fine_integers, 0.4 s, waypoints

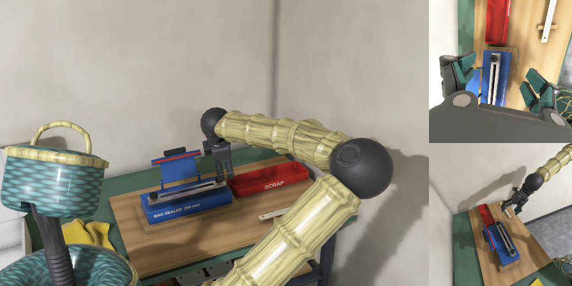R 697 -131 1058, 51 9 -86, -76 -42 -49, 97. Camera -472 -502 1777, 84 28 -47, 30 -95 -3
69677,-13078,105807,-23120,14406,-5585,9671

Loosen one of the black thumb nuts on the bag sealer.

72836,-11339,104097,-23560,17431,-3057,7715
